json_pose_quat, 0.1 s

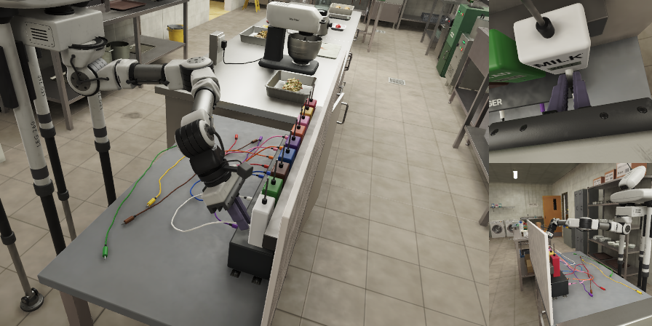R 859 -297 166, 55 1 -84, 0 -100 -2, 10. Base. Camera 1002 -885 717, -22 81 -55, 95 31 9
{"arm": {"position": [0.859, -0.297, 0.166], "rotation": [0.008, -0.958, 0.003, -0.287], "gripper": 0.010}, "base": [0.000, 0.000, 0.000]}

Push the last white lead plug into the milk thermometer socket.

{"arm": {"position": [0.860, -0.297, 0.165], "rotation": [0.006, -0.956, 0.003, -0.293], "gripper": 0.000}}
